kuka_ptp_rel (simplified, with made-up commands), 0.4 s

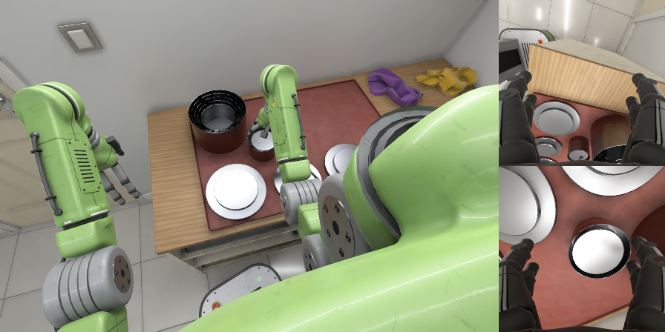R joints 20 -7 52 70 116 152 58, 474 -340 113, 1 0 -100, 79 62 0, 126, tips 19 -71 147, 18 73 147, -18 73 147, -18 -73 147. L joints -10 -7 84 41 106 163 -64, 516 121 218, 0 0 -100, 100 0 0, 126, tips 18 74 147, 18 -74 147, -18 -74 147, -18 74 147. Torso joints 794. Base. Head -30 60. Camera 93 -34 773, 43 -25 -87, -50 -87 0

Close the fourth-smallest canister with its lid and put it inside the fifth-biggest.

R: PTP_REL {A1 8.29, A2 -17.68, A3 6.95, A4 10.78, A5 -0.25, A6 0.27, A7 -8.53}
R: SET_thumb({thumb_x 0.0, thumb_y -1.6, thumb_z -0.7})
L: PTP_REL {A1 0.05, A2 0.48, A3 -1.13, A4 0.47, A5 0.41, A6 -0.42, A7 0.35}
SET_torso({t1 2.2})
